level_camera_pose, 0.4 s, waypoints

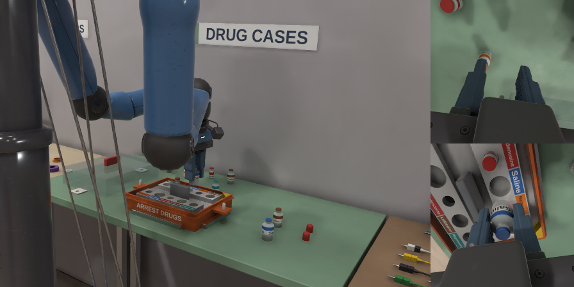R -40 352 1092, 1 100 0, 61 0 79, 27. L -77 369 1318, 0 100 0, -52 0 -85, 38. Base. Camera 449, 1 23 97, 100 -5 0
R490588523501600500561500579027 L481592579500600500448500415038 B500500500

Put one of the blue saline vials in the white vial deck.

R486592526500600500552500585021 L481594586500600500448500415038
